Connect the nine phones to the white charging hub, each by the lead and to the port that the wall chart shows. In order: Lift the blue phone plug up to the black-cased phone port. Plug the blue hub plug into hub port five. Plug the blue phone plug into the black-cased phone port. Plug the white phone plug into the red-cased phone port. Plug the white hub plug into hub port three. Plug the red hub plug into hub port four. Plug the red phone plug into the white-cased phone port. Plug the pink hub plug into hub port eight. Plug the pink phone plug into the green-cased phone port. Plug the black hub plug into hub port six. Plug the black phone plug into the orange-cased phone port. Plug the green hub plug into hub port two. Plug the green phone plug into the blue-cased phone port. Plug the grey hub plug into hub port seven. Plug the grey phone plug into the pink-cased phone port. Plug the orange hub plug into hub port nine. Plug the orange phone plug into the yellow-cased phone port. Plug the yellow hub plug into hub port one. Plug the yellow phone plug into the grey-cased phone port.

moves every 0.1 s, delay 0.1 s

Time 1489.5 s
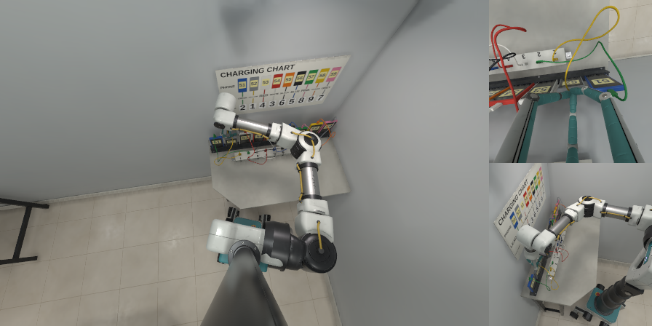C569 R482729380500600507413496548008t500505696i503490697m515503692e563668332

Rt500512494i476498489m507484494
Rt500509496i481501493m502486497
Ri480501492m503485496
Rt500510495i479500491
hold
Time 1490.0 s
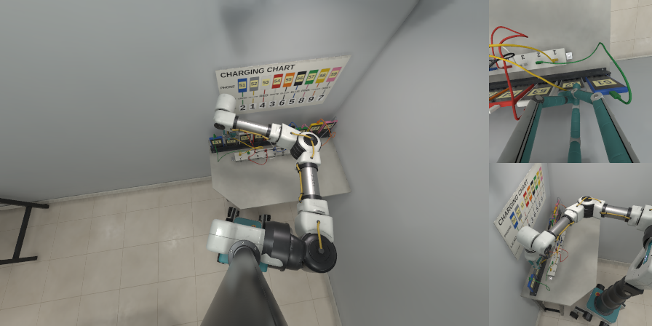C569 R482730380500600507412497548027t500514692i491483691m526499688e562668332

hold
Rm503485495
hold
hold
hold
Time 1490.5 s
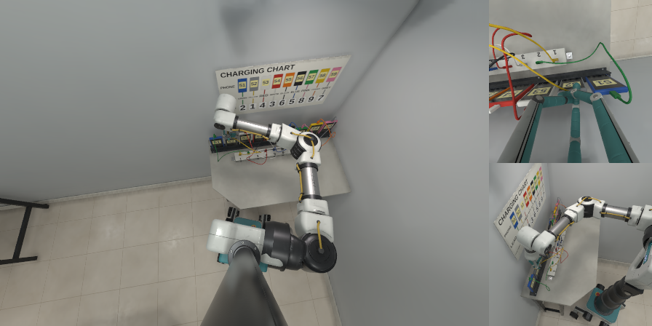C569 R482730380500600507412497548028t500514692i490482691m527498688e563668332

hold
hold
hold
hold
hold
